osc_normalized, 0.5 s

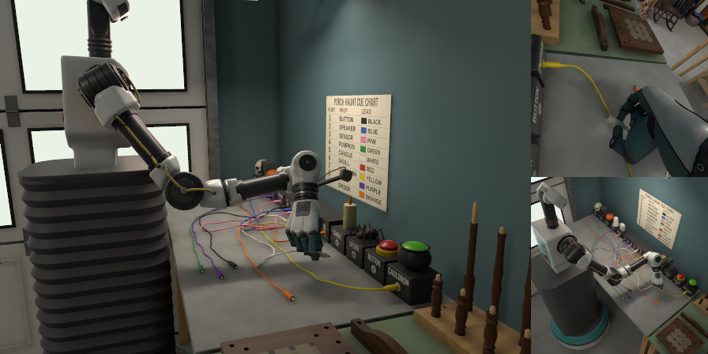R 482 -474 48, 21 -2 -98, -59 -80 -11, 1, tips 18 34 106, 19 55 109, 6 45 63, -10 42 56, -22 42 51. Base. Camera 108 -1299 419, 28 94 -19, 96 -29 -2

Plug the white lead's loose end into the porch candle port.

[0.000, -0.017, -0.010, 0.006, 0.000, 0.000, 0.99, 0.000, 0.000, 0.000, 0.000, 0.000, 0.000, 0.000, 0.000, 0.000, 0.000, 0.000, 0.000, 0.000, 0.000, 0.000, 0.001, 0.223, 0.000]
